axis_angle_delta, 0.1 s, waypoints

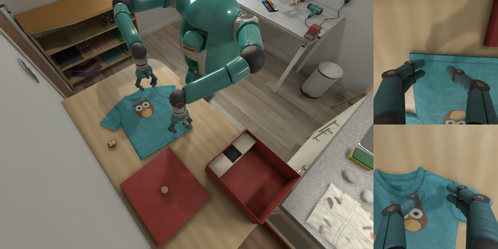R 470 -41 45, 0 -2 -100, -98 21 -1, 43, tips 0 -31 146, 12 30 147, -12 30 147. L 533 278 37, -1 1 -100, 98 -21 -1, 43, tips 0 31 146, 12 -29 147, -12 -29 147. Base. Camera 821 573 799, -37 -32 -87, -68 74 1

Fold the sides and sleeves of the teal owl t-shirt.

right position: 0.0 0.1 -0.9; rotation: 0.16 -0.39 -0.90 0.3; gripper: 4.4; thumb: 0.0 0.0 0.0; index: 0.0 0.0 0.0; middle: 0.0 0.0 0.0
left position: -0.1 -0.2 -0.8; rotation: 0.03 -0.15 -0.99 0.3; gripper: 4.4; thumb: 0.0 0.0 0.0; index: 0.0 0.0 0.0; middle: 0.0 0.0 0.0
